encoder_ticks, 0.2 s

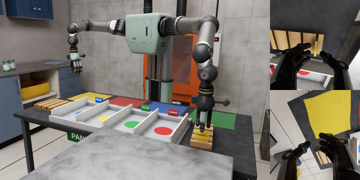R joints 114 79 -121 120 -82 1 40, 398 -421 191, 0 0 -100, 1 100 0, 24, tips 0 -22 145, 23 20 147, 0 20 146, -23 20 147. L joints 93 63 -127 55 -67 21 -75, 470 639 88, -9 -3 -100, 94 34 -9, 25, tips 0 22 145, 23 -20 147, 0 -20 147, -23 -20 146. Torso joints 812. Base. Camera 1297 973 460, -73 -64 -25, -66 75 1
3349,2949,674,3408,1116,2055,2501,24,0,-22,145,23,20,147,0,20,146,-23,20,147,3104,2761,608,2676,1287,2290,1196,25,0,22,145,23,-20,147,0,-20,147,-23,-20,146,812,0,0,2048

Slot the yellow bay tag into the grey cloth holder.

3349,2949,674,3408,1116,2055,2501,24,0,-22,145,23,20,147,0,20,146,-23,20,147,3094,2758,610,2671,1294,2292,1198,25,0,22,145,23,-20,147,0,-20,147,-23,-20,146,812,0,0,2048
